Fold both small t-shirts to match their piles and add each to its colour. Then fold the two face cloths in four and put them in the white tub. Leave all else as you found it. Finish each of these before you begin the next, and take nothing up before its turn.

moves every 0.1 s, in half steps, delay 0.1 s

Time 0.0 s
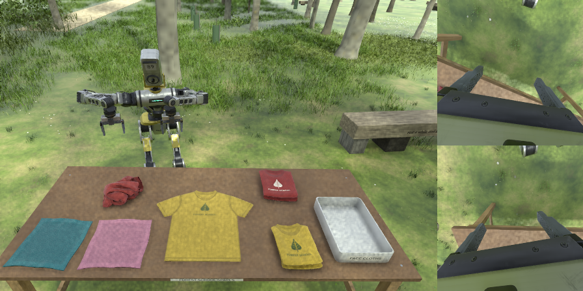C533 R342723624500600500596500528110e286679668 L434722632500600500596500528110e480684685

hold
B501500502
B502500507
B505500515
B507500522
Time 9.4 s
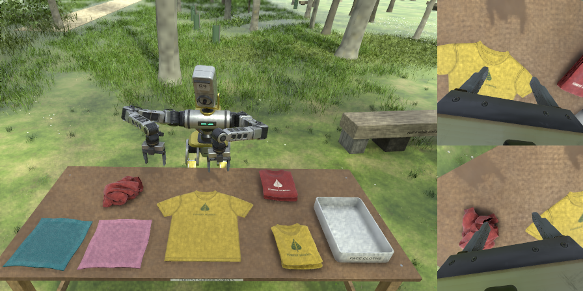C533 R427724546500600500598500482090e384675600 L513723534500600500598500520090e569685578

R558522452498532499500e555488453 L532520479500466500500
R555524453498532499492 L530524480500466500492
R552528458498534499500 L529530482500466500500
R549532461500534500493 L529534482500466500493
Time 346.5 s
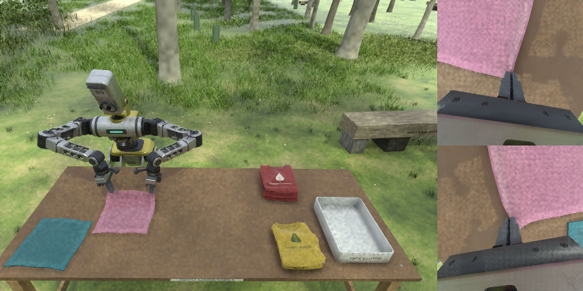C533 R371746521517599500502500400003e292679541 L422747522483598500498499600003e478697579

R497472573508500501500 L497470573506500500500e519488540
R498472571508498502500 L497470573508502501500e519492540
R498472571508498502500 L498470571508502501500
R497470573508500501500 L500470571510500501500
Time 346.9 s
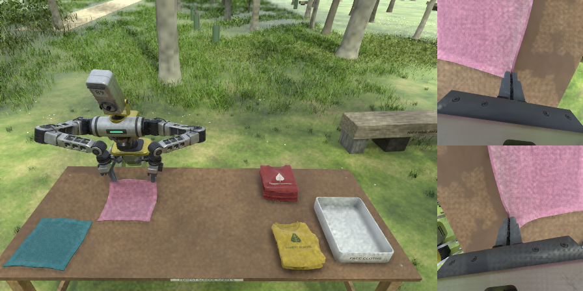C533 R370740536517598505503505400003e290675543 L421740538482598505498495600003e482696587

R497470568508500501500 L498470569510500501500
R497476554508500501500 L498476556508502501500
R498482537 L498482537
R500492519 L500490519504500499500
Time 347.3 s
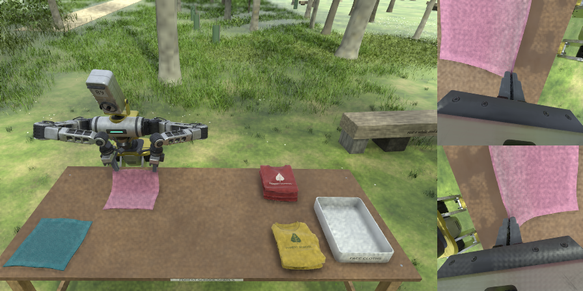C533 R370734549517598510502510401003e289671544 L421735551482598510499490599003e484695593

R499498508502498501500
L500500500
hold
hold
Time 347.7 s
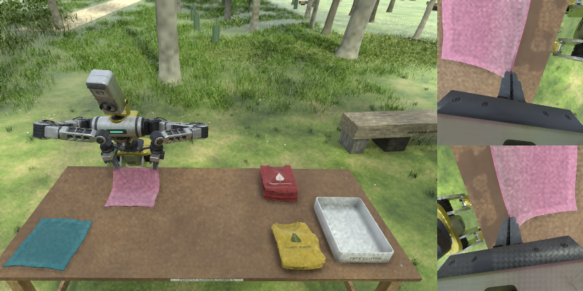C533 R370733551517598511503511401003e289671544 L421734552482598511499489599003e484695593

hold
R501498485503500499500 L500498487502500501500
R501498471506500500500 L499496472504500499500
R500498456508500501500 L498496455507502498500
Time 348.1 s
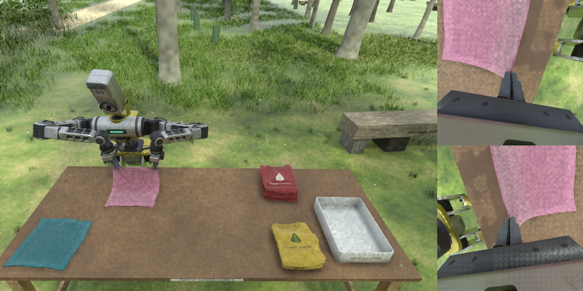C533 R370733547517598514503514401003e289673544 L421733549482598513499487599003e483695590

R499498447508500501500 L499496445509502499500
R498500442509500499500 L498498441508500501500
R498504441508500501500 L498504441508500501500e477490455
R498510442508498501500 L500510443508502501500
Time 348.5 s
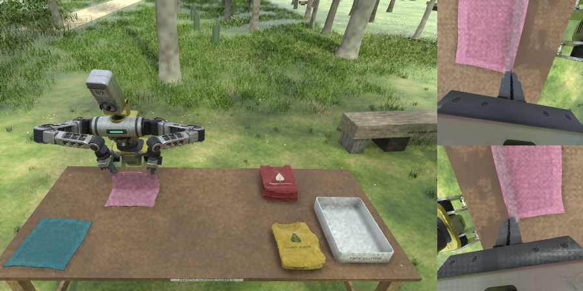C533 R370733535517596520503520402003e290678542 L420734536482596520500480598003e478693580

R498514442508498501500 L500512443506502500500
R500518443506500500500e520518492 L500516443506500500500
R500520443506500500500 L500520443506500500500
R499526447506500500500 L500526448506500500500
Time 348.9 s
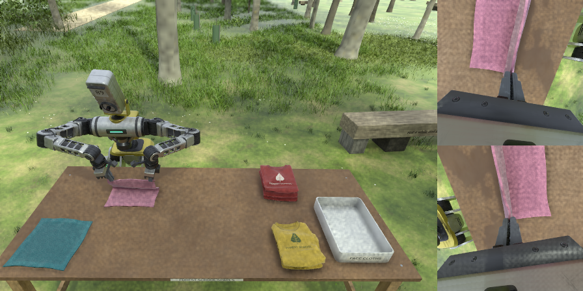C533 R369737523517595526504526403003e294682539 L420737524482595525500475597003e472693570

R499532451506500500500 L500532449506500500500
R500536454506500502500 L500538454506500500500
R500540456506498502500 L500542456509502499500
R499544458508498501500 L499542458509502499500
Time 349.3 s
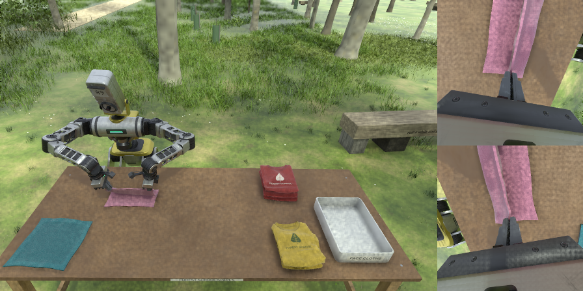C533 R369744514516594530505530405003e300689537 L420744515482594530501470595003e465696562

R499544460508500501500 L499544460506500500500
R499546464508500501500 L501548465506500500500
R499548470506500500500 L501548471508500501500
R501542479504500499500 L500540481506500500500
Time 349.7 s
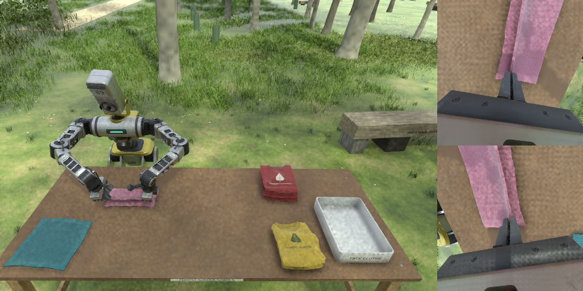C533 R369754506516592536505536407003e308697537 L420754508482592535501464593003e457701555

R501530490504500501500 L499530489504500499500
R501516498 L501516496
hold
R498500499
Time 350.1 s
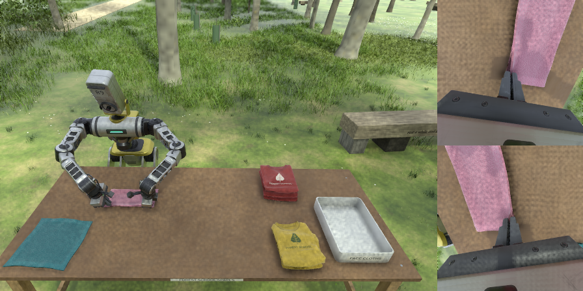C533 R369758505516591538505538407003e311700537 L420758506482591537501463593003e455703553

hold
R501500498500500500513 L500500500500500500513
R501496496498500499500 L501496496497500501500
R499486491494498498509 L499486491496500501520
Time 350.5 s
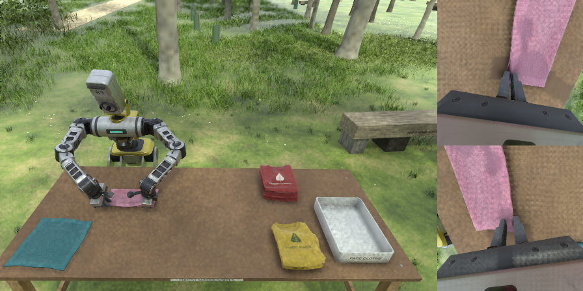C533 R369758505516592537505537407024e311700537 L420758506482592536501464593025e455703553

R489462477486500498500 L494462485488496498500
R478440465479502499500 L487440483481490494500
R461438470479502499500 L479438493482480490500e515460513
R452452480485502499500 L472450503489472488504e508462509
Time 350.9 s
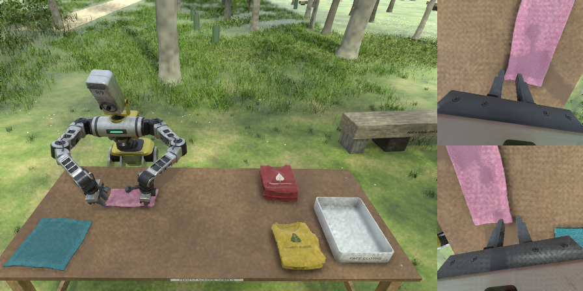C533 R363747499517596524505524403025e304693537 L417747504484596523490475596029e457697555

R446466486490502499500 L470464509494468485500
R447474489492500499503 L468472508496466486500
R449480489492500499500 L467482510498466487500
R449488488494500500500 L465490512497466489503
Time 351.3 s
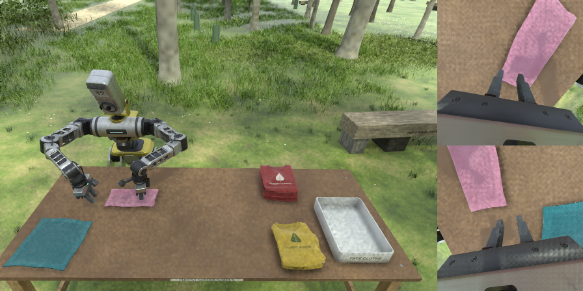C533 R352741496518597518504517402028e293688538 L410741506489598517464480591032e457692556

R450494486494500500500e461486508 L463496511497466489500
R452496486491502501500 L461500510497466489500
R454498487491502501500 L458502512497466489500
R456498486494502500503 L456500511497466491503
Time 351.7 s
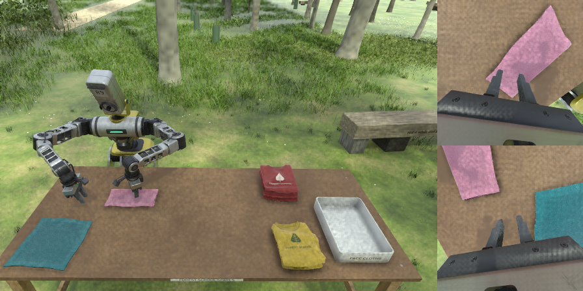C533 R341741493517598512503512401028e284686540 L401741508493599513441486580035e454689554

R456498486494502500500 L456500511497466491500
R458498488494502500500 L456502513497464491500
R458500488 L454502512496464492500
R458500486496502501500 L452502512496466492500
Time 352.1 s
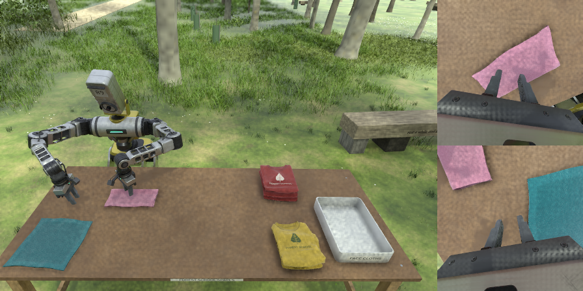C533 R332740491518598508502508400031e278686542 L392741511497600509422492562035e450687552

R456500486494502500500 L452502512496466492500
R456498486494502500500 L452502512496464492503
R454498485494502500500 L454502512496464492500
R453500482494502500500 L454502512496464492500
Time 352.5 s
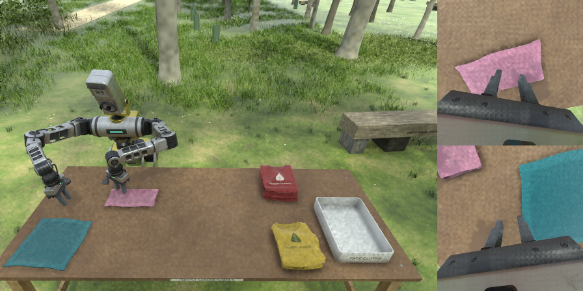C533 R324740488518598504500504400031e272686545 L383742513500600506410498543038e443685549

R451500484494502500500 L454502512496466494500
R449502483494502500500 L456504513494466494500e463482490
R447504481494504500500 L458512513494464494500
R446508480494504500500 L457520515494464494500
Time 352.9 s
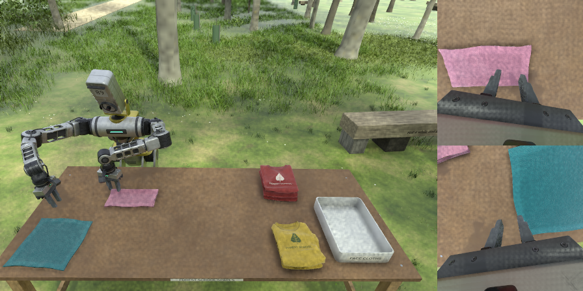C533 R312741484518598498498498400031e266687547 L372744516505600502401504515038e435682547

R442514477 L460536514495468496500
R439518474496502501500 L463548511495472496500
R454520479 L475552506497482497500
R475518487 L489542503
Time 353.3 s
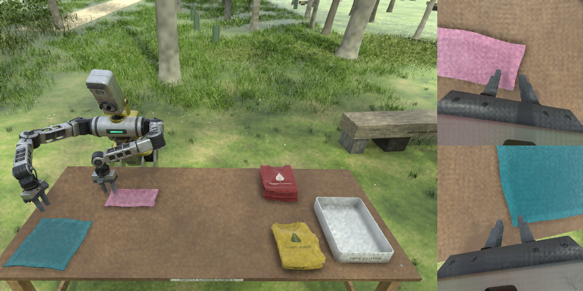C533 R301744480518598496497496400031e263690549 L366752519507600500400507499038e428684544

R491510495 L498524499
hold
hold
hold
hold
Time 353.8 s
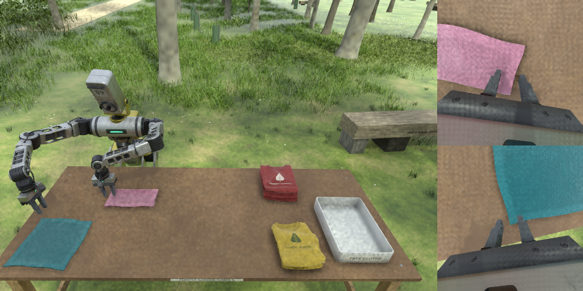C533 R300745479518598496497496400031e263690548 L365755518507600500400507498038e427686544

L500502500
L502512501
L502522501
L503526499
L502526501
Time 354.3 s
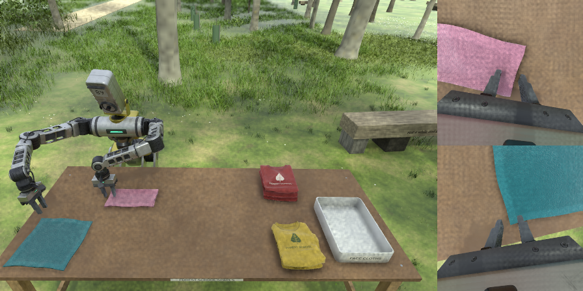C533 R300745479518598496497496400031e263690548 L366759518507600500400507498038e427688543

L502520501
L500512500
L500510500
L500510500
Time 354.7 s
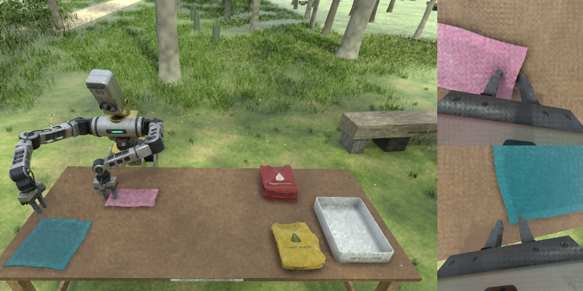C533 R300745479518598495497496400031e263690548 L366761518507600500400507498039e427689543

hold
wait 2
L502508501501500503493
hold
L502508501499500502492
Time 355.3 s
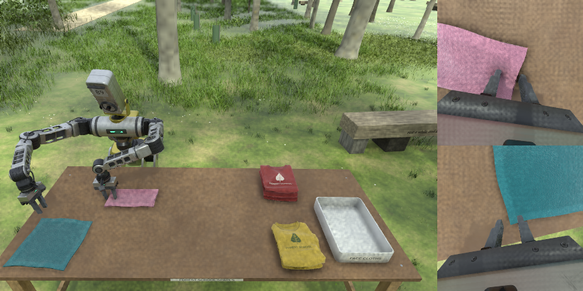C533 R300745479518598495497496400031e263690548 L366761518507600500400507498032e428689543

L502508501
L504508501502500501490
L504508501502500501490
L502508501501500503495
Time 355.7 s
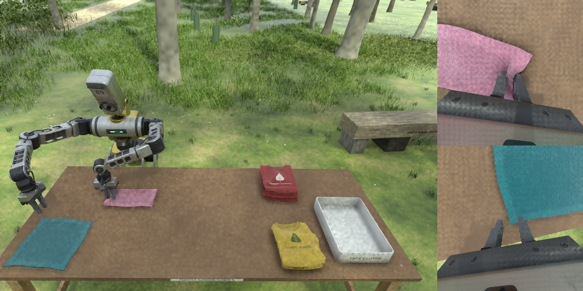C533 R300745479518598495497496400031e263690548 L367761518508600500400508498017e428689543

L504508501
L504508501499500502493
L506508500500500500493
L506508500500500500495
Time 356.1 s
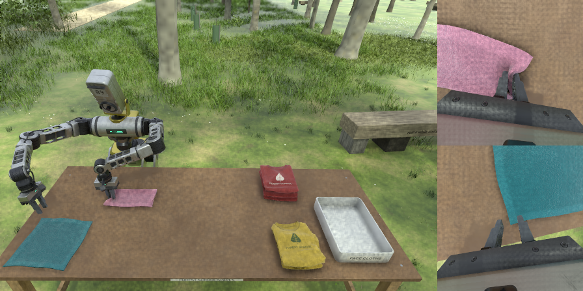C533 R300745479518598495497496400031e263690548 L367761518507600499400507498011e429689543

L506508500502500501495
L506508502502500501495
hold
hold
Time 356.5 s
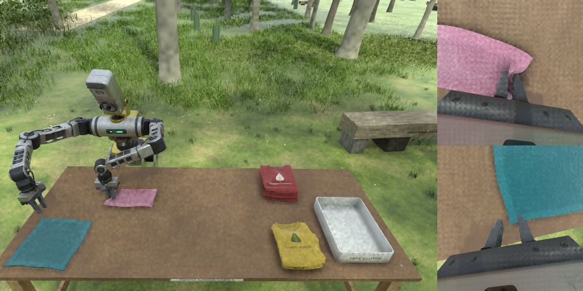C533 R300745479518598495497496400031e263690548 L368761518506600500400506498010e430689543

hold
L504492501499500502500
L508482502501500504500
L512466502501500509500
L516454501501500511500
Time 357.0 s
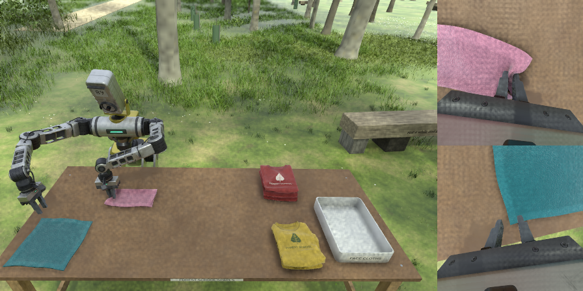C533 R300745479518598496497496400031e263690548 L369759519504600500400504498010e433687545

L525452502500500513500
L531456502500500513500
L537462502500500513500
L541466503499500515500
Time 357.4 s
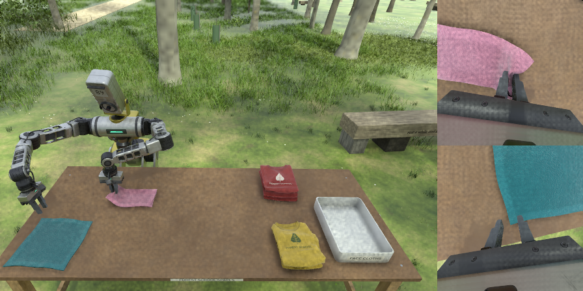C533 R300745479518598496497496400031e263690548 L375748519494600500400494498010e444685549

L546472502499500515500
L548476501499500515500
L548482501501500515500
L548486501501500515500
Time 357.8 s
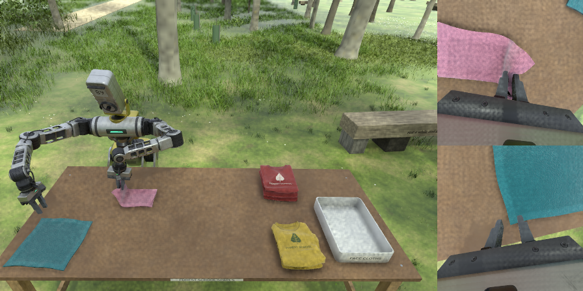C533 R300745479518598496497496400031e263690548 L385743519483599500401483498010e457686557

L539492502500500513500
L527496501499500508500
L513498500
hold
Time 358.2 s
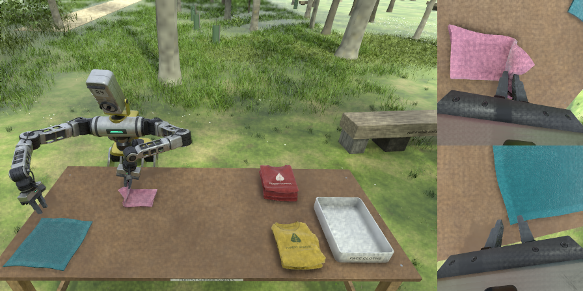C533 R300745479518598496497496400031e263690548 L392741519477597500403477498010e463688562

hold
L511502499500500506500
L525502500500500513500
L537504502499500521500
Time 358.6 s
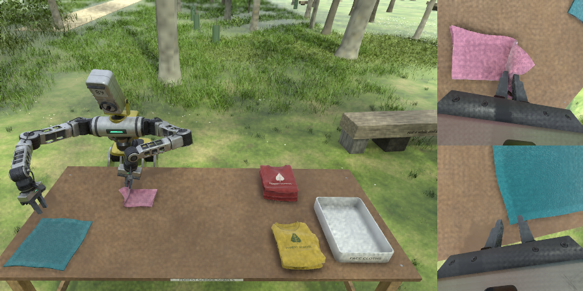C533 R300745479518598496497496400031e263690548 L394741519473596500404473498010e466690564

L544506502498500525500
L548508501499500527500
L548510501499500529500
L544516502499500529500
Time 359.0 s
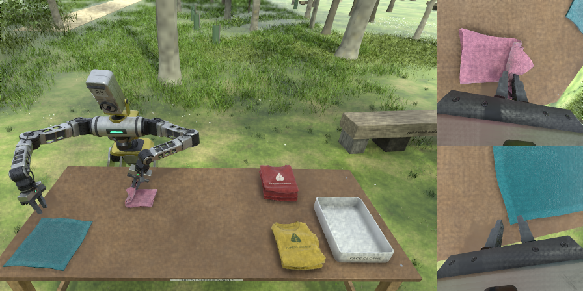C533 R300745479518598496497496400031e263690548 L403743520457590499410457498010e476696575

L542522501499500529500
L538528500499500529500
L537532502501500530500
L534534500501500530500
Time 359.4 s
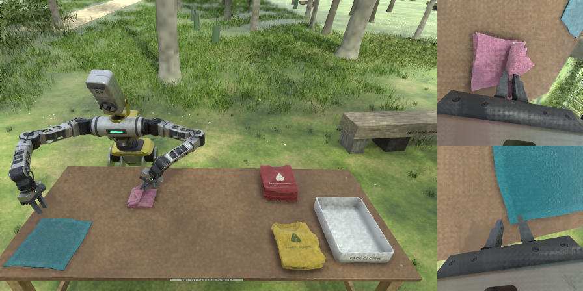C533 R300745479518598495497496400031e263690548 L412749520436577499423436498010e481703584

L531534502499500529500
L523528501499500523500
L515522501499500516500
L506512500
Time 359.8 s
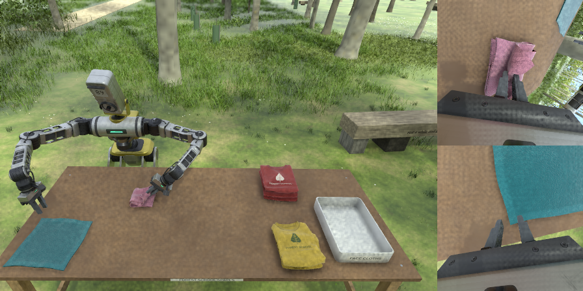C533 R300745479518598495497496400031e263690548 L417755520424565499435424499010e482707588

hold
hold
hold
L503498499500500500510
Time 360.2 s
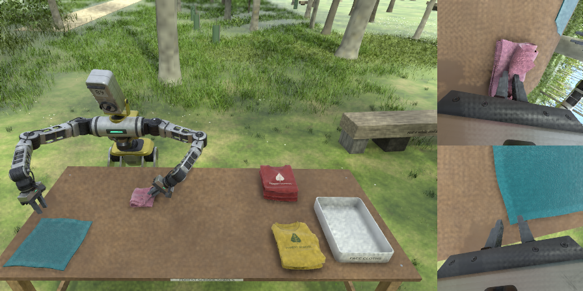C533 R300745479518598496497496400031e263690548 L418755520423564499436423499010e482707588

L506496500500498500516
L515494501501498498500
L525492502500500494497
L532494500499500489500
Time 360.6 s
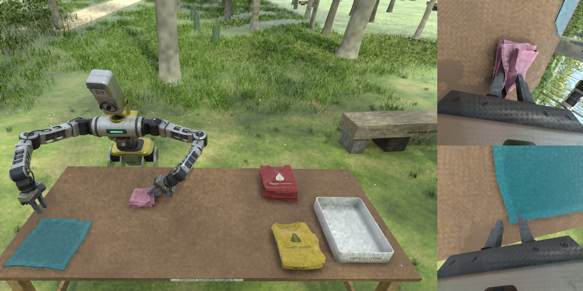C533 R300745479518598496497496400031e263690548 L422754520425567498433425499023e483706589

L534498500500500487497
L535500501502500488500
L535498501502500488500e503484503
L534492500501500484500e501482503
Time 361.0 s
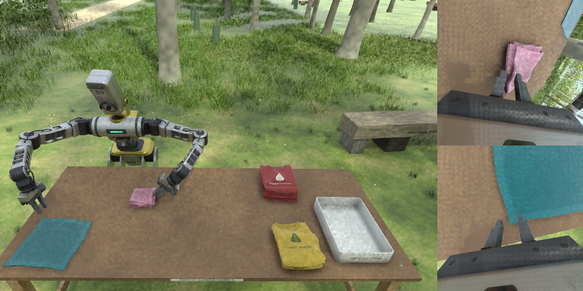C533 R300745479518598496497496400031e263690548 L428754520431572498428431498020e483704590

L529486501500500481500
L525480502501502479500
L519476500499502477503
L513472498499504477500
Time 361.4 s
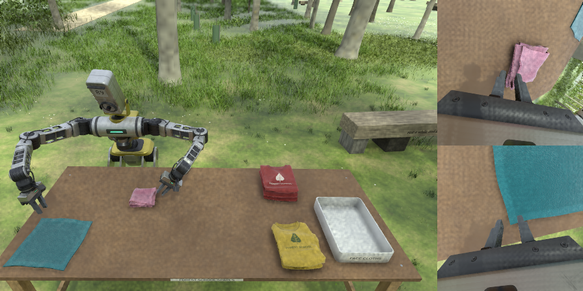C533 R300745479518598496497496400031e263690548 L434750520443582499418443499023e483702591

L509470497499506479500
L506470496496508480500
L501472496495508482503
L501478496498506487500
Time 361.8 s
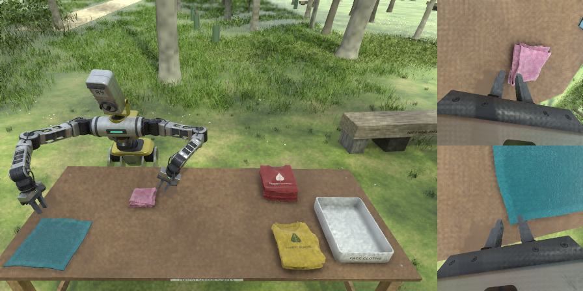C533 R300745479518598495497496400031e263690548 L435743519457590499410457505026e483699588

L501484496499504491500
L501492498
hold
hold
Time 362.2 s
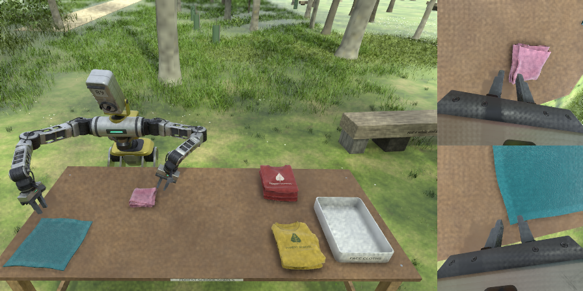C533 R300745479518598496497496400031e263690548 L435741519459591499409459506026e482698587

L500500500
L498498499500502500500
L491496495496508499500
L483490488493516496503
R498502499 L472486482490524492500
L463484477488528492500
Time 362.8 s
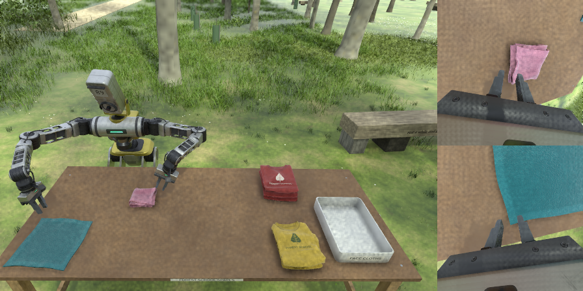C533 R300745479518598495497496400031e263691548 L433740517461592499409462515029e480697583

R500502500 L458484476488532492500
R500502500498500499500 L456486475488532492500
L452490474488532492500
R500502500 L450494473488534492500
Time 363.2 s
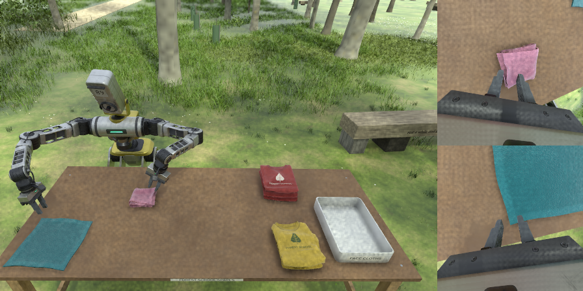C533 R300746479518598495497495400031e262691549 L422736512467595499414471542029e475695574

R501502498 L446498472490534492500
R501504498 L444500471489534494500
L440502470489532494500
R500502500 L437502469487532494503e457488457
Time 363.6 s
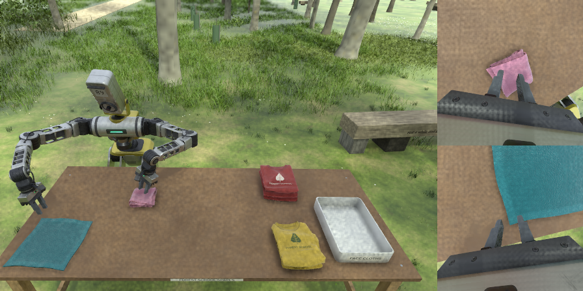C533 R300746479518598495497495400031e263691548 L410736506472596499426479564029e467693564

R500502500 L434502470487534496500
R499504502 L432502469489534496500
L431504467489532494500
R498504499 L427504466487532494500
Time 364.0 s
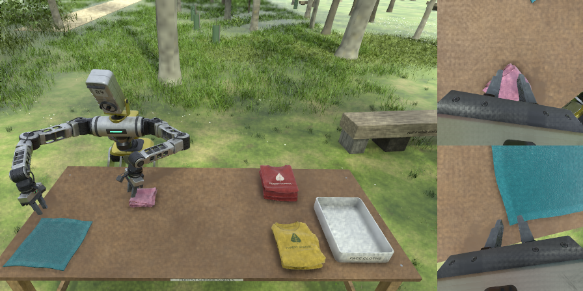C533 R300747479518598495497495400031e262691549 L396737499475597498444488582032e456692555

L425506467487534496500
R500504500 L425506465489534494500
R500504500 L424506462489534494500
R500506500 L422508462489532494500
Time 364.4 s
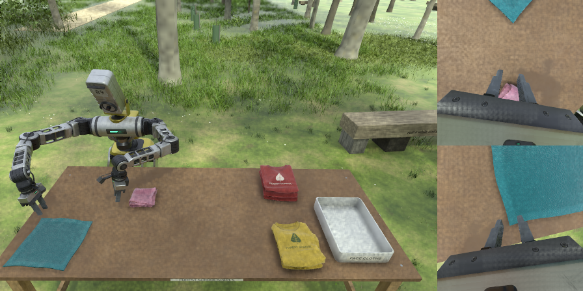C533 R300747479518598495497495400031e262691548 L382738493478597496463496593032e440692546

R500508500 L418514461489532494500
R498510499 L417520458489532494500
R498512499498500499500 L417530458489530494500
R498514499 L423540460491528495500
